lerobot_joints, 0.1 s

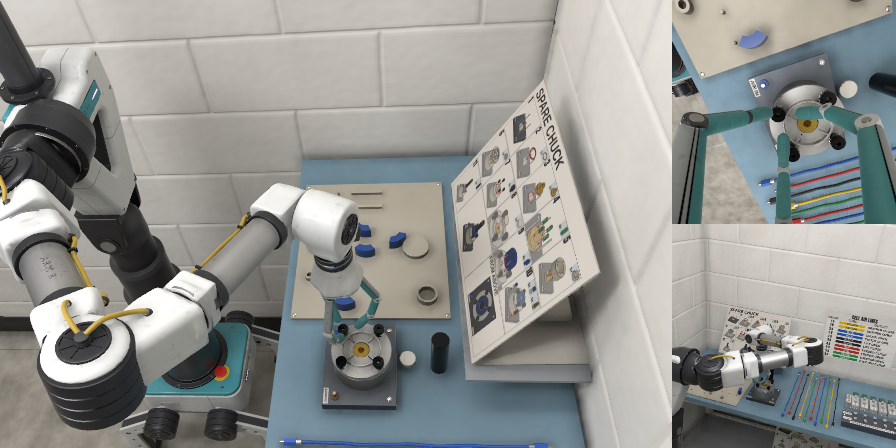R joints 105 58 -112 125 90 -77 114, 488 -244 102, 0 0 -100, 67 -75 0, 30, tips 0 -22 199, 18 11 199, -19 10 199. Torso joints 405. Base. Camera 591 -821 1073, -10 64 -76, 99 5 -9
{"j1.pos": 105.3, "j2.pos": 58.2, "j3.pos": -112.5, "j4.pos": 124.8, "j5.pos": 90.1, "j6.pos": -77.3, "j7.pos": 113.5, "grip.pos": 17, "thumb_x.pos": 0.0, "thumb_y.pos": -21.7, "thumb_z.pos": 199.3, "index_x.pos": 18.4, "index_y.pos": 11.4, "index_z.pos": 199.0, "middle_x.pos": -18.8, "middle_y.pos": 10.0, "middle_z.pos": 199.0, "t1.pos": 405.5, "forward.pos": 0.0, "left.pos": 0.0, "turn_left.pos": 0.0}

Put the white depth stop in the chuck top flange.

{"j1.pos": 105.1, "j2.pos": 58.1, "j3.pos": -111.8, "j4.pos": 118.6, "j5.pos": 91.6, "j6.pos": -78.3, "j7.pos": 101.8, "grip.pos": 17, "thumb_x.pos": 0.0, "thumb_y.pos": -22.2, "thumb_z.pos": 199.3, "index_x.pos": 18.3, "index_y.pos": 11.2, "index_z.pos": 199.0, "middle_x.pos": -19.0, "middle_y.pos": 10.3, "middle_z.pos": 199.0, "t1.pos": 405.4, "forward.pos": 0.0, "left.pos": -0.1, "turn_left.pos": 0.0}
